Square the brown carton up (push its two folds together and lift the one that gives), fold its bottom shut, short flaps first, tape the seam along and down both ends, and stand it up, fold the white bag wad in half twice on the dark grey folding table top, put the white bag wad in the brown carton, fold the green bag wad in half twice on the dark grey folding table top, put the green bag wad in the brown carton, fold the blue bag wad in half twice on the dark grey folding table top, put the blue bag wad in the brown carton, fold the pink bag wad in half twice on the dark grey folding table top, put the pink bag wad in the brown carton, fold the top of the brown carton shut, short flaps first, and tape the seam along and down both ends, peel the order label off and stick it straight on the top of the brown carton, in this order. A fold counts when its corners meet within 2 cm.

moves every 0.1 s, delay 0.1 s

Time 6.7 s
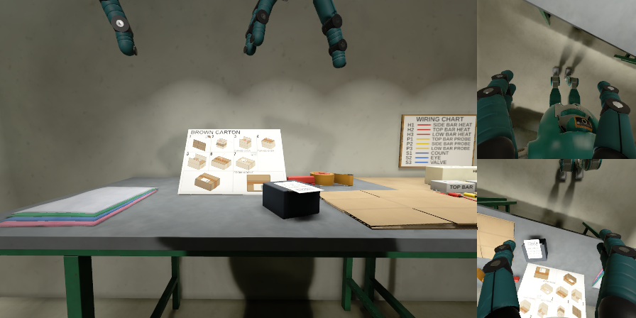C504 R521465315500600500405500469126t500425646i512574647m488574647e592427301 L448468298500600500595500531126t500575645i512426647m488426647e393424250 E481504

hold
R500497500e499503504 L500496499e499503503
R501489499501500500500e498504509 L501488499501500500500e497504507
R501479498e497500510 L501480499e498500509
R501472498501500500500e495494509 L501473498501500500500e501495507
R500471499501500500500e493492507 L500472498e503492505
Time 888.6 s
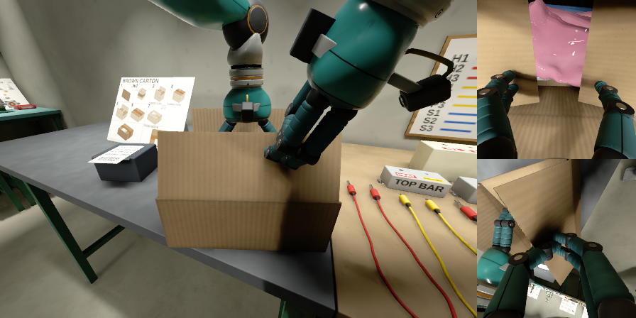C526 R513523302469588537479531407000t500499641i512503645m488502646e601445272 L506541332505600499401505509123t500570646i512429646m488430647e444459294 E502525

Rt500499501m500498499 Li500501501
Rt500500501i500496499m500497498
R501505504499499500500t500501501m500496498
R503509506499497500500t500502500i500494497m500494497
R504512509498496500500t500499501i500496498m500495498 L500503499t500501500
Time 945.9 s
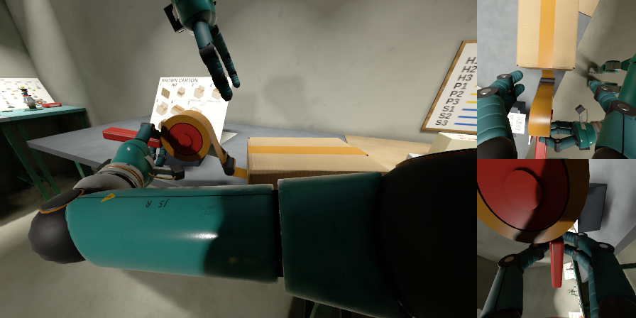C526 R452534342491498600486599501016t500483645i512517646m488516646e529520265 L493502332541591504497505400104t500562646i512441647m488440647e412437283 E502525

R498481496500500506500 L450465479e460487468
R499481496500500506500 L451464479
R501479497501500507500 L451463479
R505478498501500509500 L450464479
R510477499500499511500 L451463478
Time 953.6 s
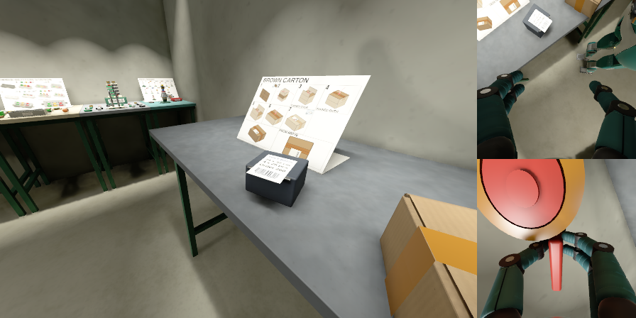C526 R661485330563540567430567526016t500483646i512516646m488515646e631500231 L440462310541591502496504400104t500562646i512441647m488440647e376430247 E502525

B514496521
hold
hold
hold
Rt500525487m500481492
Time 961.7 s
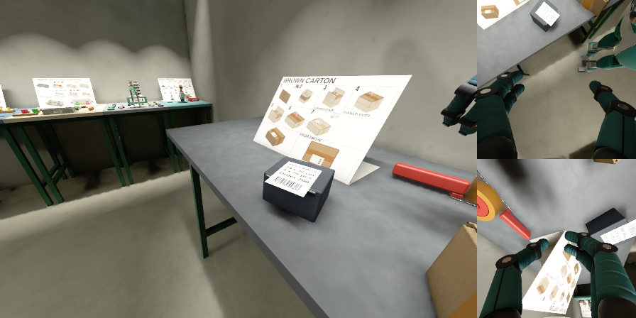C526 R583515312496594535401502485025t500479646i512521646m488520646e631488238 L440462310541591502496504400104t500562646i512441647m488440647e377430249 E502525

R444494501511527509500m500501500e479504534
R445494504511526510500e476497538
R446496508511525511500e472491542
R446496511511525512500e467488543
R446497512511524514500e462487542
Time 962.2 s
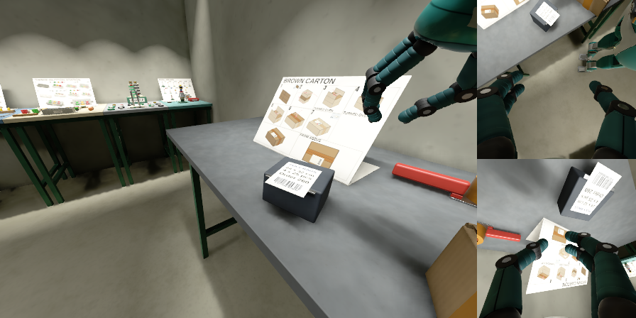C526 R553512315504584554406484532025t500478646i512521646m488521646e619489257 L440463310541591502496504400104t500562646i512441647m488440647e377430248 E502525

R446496513511524515500e458485540
R446497513511523516500e454486537
R446495514511522517500e452483532
R446496514511521518500e451482528
R447496514512520519500e449484523
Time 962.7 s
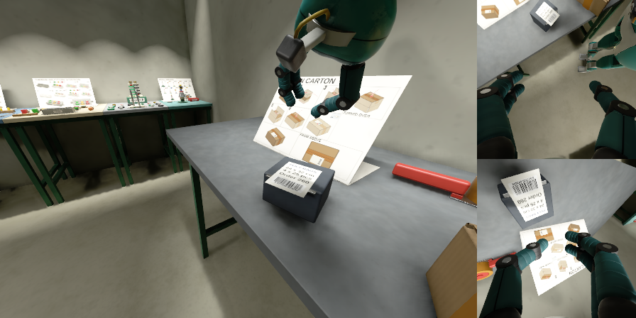C526 R523510322509573567436452560025t500478646i512521646m488521646e595481279 L440462310541591502496504400104t500562646i512441647m488440647e377430248 E502525

R447496514512519519500e448496518
R446496513512518520500e446508512
R446498513511517522500e447515507
R446496514512516523500e448515503
R446496514513515523500e449514499
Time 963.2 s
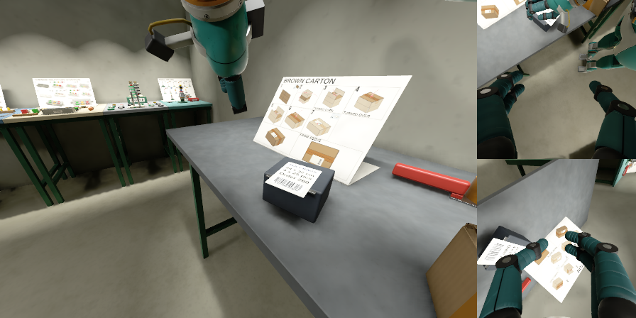C526 R494508331510561579482423561026t500478646i512521646m488521646e566480288 L440463310541591502496504400104t500562646i512441647m488440647e377430248 E502525

R459497510510511518500
R481499504
R496500501
hold
hold
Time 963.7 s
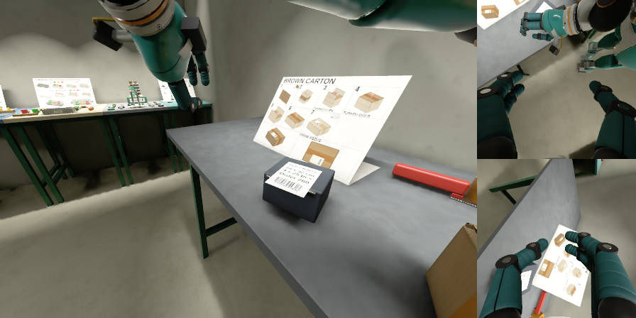C526 R480506334509553584505415553026t500478646i512521646m488521646e550484288 L440463310541591502496504400104t500562646i512441647m488440647e377430248 E502525

B499502497
B496506489
B491511477
B486518464
B483524453
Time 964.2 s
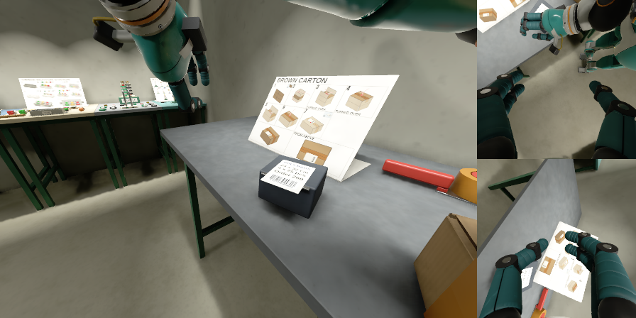C526 R480506334509554584505416553026t500478646i512521646m488521646e549484289 L440463310541591502496504400104t500562646i512441647m488440647e377430247 E502525

R499500499501500500500 B480529444
B477532437
B476535432
B475536429
B475537428
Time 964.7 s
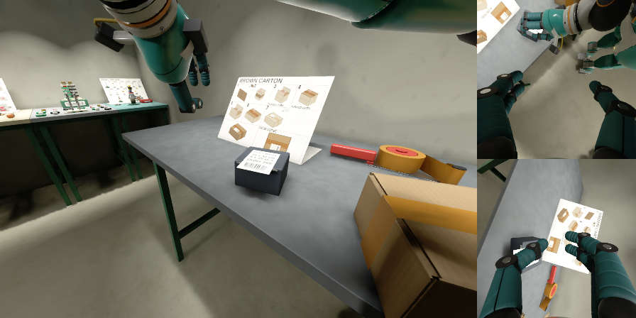C526 R480506334509553584505415553026t500478646i512521646m488521646e550485288 L440463310541591502496504400104t500562646i512441647m488440647e376430248 E502525

B475536430
B476534434
B478531439
B481527447
R500500501 B485522457
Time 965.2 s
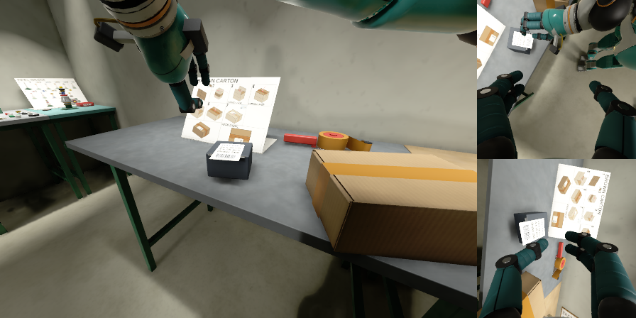C526 R480506334509553585505415552026t500478646i512521646m488521646e550485290 L440463310541591502496504400104t500562646i512441647m488440647e377430247 E502525

B489516468
B493510479
hold
hold
hold
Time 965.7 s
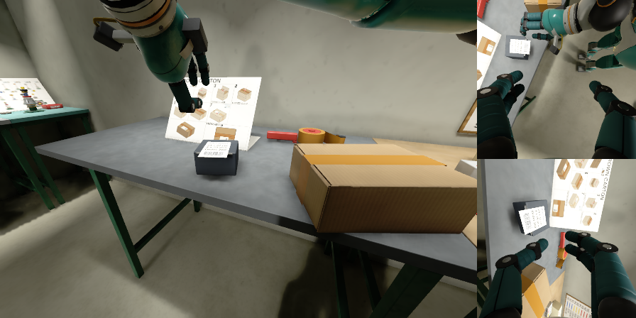C526 R480506334509553585505415552026t500478646i512521646m488521646e550484288 L440463310541591502496504400104t500562646i512441647m488440647e377430249 E502525

R501523502505499500500 B500501499
R501546504511499499500
R501556505513499499500e503530493
R501554505513498499500e501527492
R503554505513498499500e498529489
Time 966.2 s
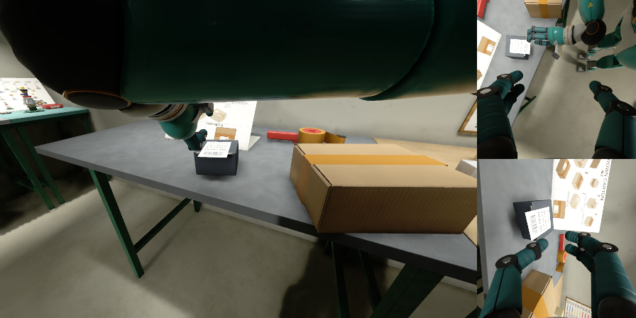C526 R481524336508539592504408539026t500478646i512521646m488521646e551493286 L440463310541591502496504400104t500562646i512441647m488440647e377430248 E502525

R502551504512498499500e496529488
R501531502507499500500e496518492
R500511500
hold
hold
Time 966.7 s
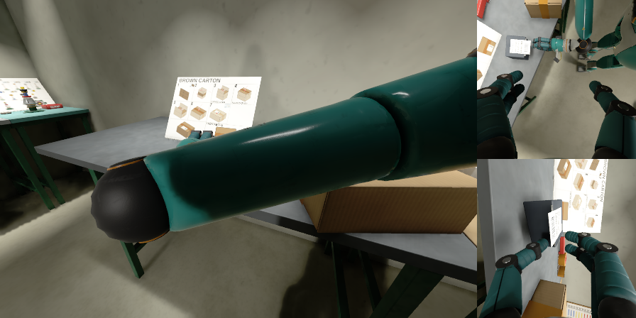C526 R481541338507526596502403526026t500478646i512521646m488521646e550504281 L440462310541591502496504400104t500562646i512441647m488440647e377430248 E502525

hold
hold
R500505508
R500510514
R501513517
R501512516500499500500
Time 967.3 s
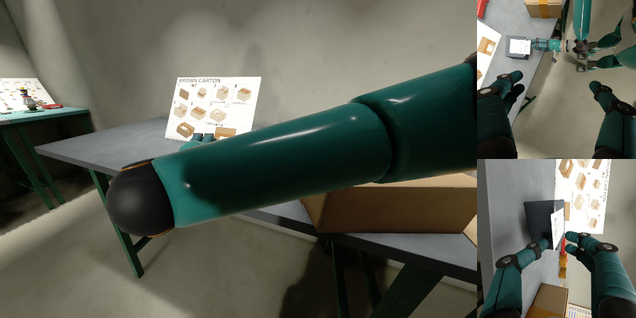C526 R481544341507526596502404526026t500478646i512521646m488521646e549505281 L440463310541591502496504400104t500562646i512441647m488440647e377430248 E502525

R501509514
R500505512
R500502512
R501501511
R501500506e498496502
